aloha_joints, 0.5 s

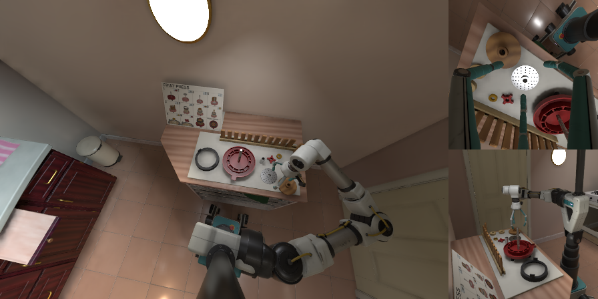R joints 84 61 -65 119 -87 107 138, 407 -224 115, 0 0 -100, -18 98 0, 103, tips 0 -57 200, 50 29 200, -51 29 200. Torso joints 302. Base. Camera 102 8 946, 43 13 -89, 28 -96 -1
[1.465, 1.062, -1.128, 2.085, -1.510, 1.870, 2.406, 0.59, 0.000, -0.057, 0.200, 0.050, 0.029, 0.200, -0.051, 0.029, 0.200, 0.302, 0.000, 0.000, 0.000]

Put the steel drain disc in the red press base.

[1.480, 0.963, -1.232, 2.011, -1.577, 1.798, 2.426, 0.35, 0.000, -0.033, 0.200, 0.031, 0.018, 0.200, -0.031, 0.018, 0.200, 0.301, 0.000, 0.000, 0.000]
